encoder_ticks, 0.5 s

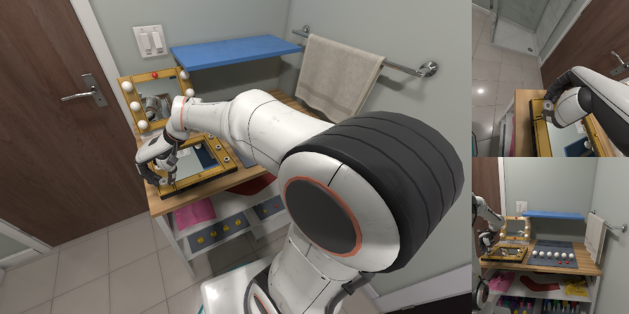R joints -14 -4 119 24 54 -85, 491 227 59, -1 -1 -100, 45 89 -1, 26, tips 21 42 177, 33 89 178, 9 90 178, -15 61 79, -31 59 72. Torso joints 335. Base. Head -20 45. Camera 17 130 584, 67 -24 -71, -34 -94 0
1884,2003,3402,2320,2657,1080,26,21,42,177,33,89,178,9,90,178,-15,61,79,-31,59,72,335,0,0,2048,1825,2559

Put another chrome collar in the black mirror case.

1884,2003,3402,2320,2658,1080,27,21,41,177,33,90,178,9,91,178,-14,60,79,-31,59,72,335,0,0,2048,1826,2559
